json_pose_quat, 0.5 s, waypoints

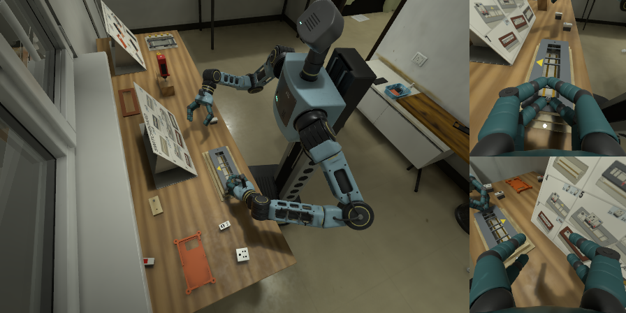R 469 -78 152, 35 76 -55, 91 -42 1, 63, tips 19 -40 131, 19 40 131, -19 40 131, -19 -40 131. L 332 221 81, 29 -80 -53, -93 -37 4, 0, tips 19 5 131, 19 -8 130, -19 -8 131, -19 10 131. Base. Camera 462 680 933, -15 -56 -81, -99 13 9
{"right": {"position": [0.469, -0.078, 0.152], "rotation": [0.254, -0.740, -0.477, -0.400], "gripper": 0.063, "thumb": [0.019, -0.040, 0.131], "index": [0.019, 0.040, 0.131], "middle": [-0.019, 0.040, 0.131], "ring": [-0.019, -0.040, 0.131]}, "left": {"position": [0.332, 0.221, 0.081], "rotation": [0.288, 0.728, -0.484, 0.392], "gripper": 0.000, "thumb": [0.019, 0.005, 0.131], "index": [0.019, -0.008, 0.130], "middle": [-0.019, -0.008, 0.131], "ring": [-0.019, 0.010, 0.131]}, "base": [0.000, 0.000, 0.000]}

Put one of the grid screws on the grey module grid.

{"right": {"gripper": 0.064}, "left": {"position": [0.332, 0.221, 0.079], "rotation": [0.287, 0.728, -0.483, 0.393], "gripper": 0.008, "thumb": [0.019, 0.015, 0.131], "index": [0.019, -0.015, 0.131], "middle": [-0.019, -0.014, 0.131], "ring": [-0.019, 0.015, 0.131]}}
